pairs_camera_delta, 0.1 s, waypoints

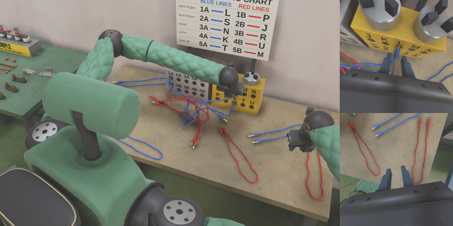R 458 124 1222, 2 43 90, 100 -4 0, 27. L 287 -92 1546, 27 23 94, 92 23 -32, 27. Base. Camera 1076, -3 -76 -65

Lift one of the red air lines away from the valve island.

R: position x=+0 y=+0 z=+0 rotation rx=-0.4 ry=+0.5 rz=+0.6 | L: position x=-54 y=-18 z=+5 rotation rx=+0.2 ry=+0.1 rz=-0.1 | base forward=+0 left=+0 turn_left=+0.0
